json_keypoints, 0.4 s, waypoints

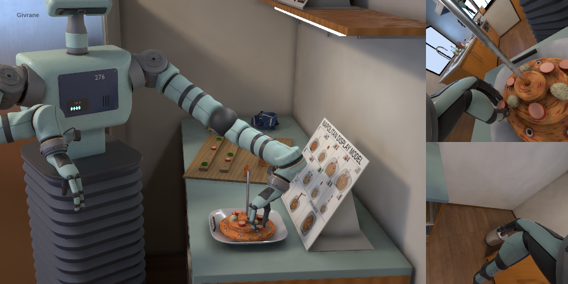R 419 -204 216, 0 0 -100, 100 0 0, 81, tips 13 -10 103, 18 89 104, 3 90 105. L 555 280 56, 0 0 -100, 0 100 0, 17, tips 13 -25 105, 18 -54 105, 4 -54 105. Base. Camera 1555 -618 752, -76 56 -32, 59 81 0
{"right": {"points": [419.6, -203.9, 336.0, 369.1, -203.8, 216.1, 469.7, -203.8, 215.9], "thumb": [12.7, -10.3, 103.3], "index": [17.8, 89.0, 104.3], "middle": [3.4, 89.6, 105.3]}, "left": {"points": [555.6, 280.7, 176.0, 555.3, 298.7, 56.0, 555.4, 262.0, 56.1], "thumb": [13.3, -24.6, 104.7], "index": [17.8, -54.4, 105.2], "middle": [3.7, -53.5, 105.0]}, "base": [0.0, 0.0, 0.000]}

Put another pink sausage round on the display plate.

{"right": {"points": [419.4, -203.6, 335.9, 369.0, -203.6, 216.0, 469.6, -203.6, 215.9], "thumb": [12.6, -10.3, 103.3]}, "left": {"points": [555.6, 280.0, 164.2, 555.6, 291.6, 44.2, 555.9, 269.1, 44.2], "thumb": [13.0, -29.8, 102.9], "index": [17.5, -51.7, 104.7], "middle": [3.8, -51.3, 104.2]}, "base": [0.2, -0.2, 0.000]}
